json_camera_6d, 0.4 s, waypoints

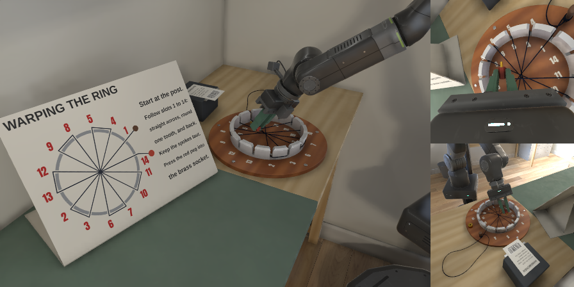R 120 -51 1033, -49 62 61, 74 -7 67, 15. Camera 598, 1 -83 -56
{"arm": {"position": [0.120, -0.051, 1.033], "rotation": [-0.461, -0.781, 0.422, 0.739, -0.074, 0.670], "gripper": 0.015}}

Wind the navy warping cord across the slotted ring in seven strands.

{"arm": {"position": [0.103, -0.049, 1.020], "rotation": [-0.455, -0.784, 0.422, 0.731, -0.059, 0.679], "gripper": 0.000}}
